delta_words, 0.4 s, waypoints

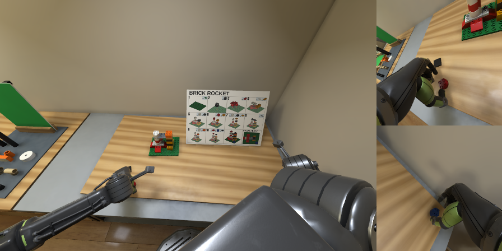R 416 572 235, -1 100 2, 98 1 19, 28, tips 15 17 124, 15 76 125, 7 43 74, -10 40 66, -21 39 60. L -253 626 250, 0 100 0, 57 0 -82, 27, tips 16 -18 106, 16 -76 108, 6 -44 74, -10 -40 66, -21 -39 59. Base. Head -31 46. Camera 663, 0 72 70, 100 0 0

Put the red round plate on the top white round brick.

R right 19 down 4 near 16 cw 4 open 1t499501500i500500500m500500500r500500500l500500500 L right 0t500500500i500500500m500500500r500500500l500500500 E501500
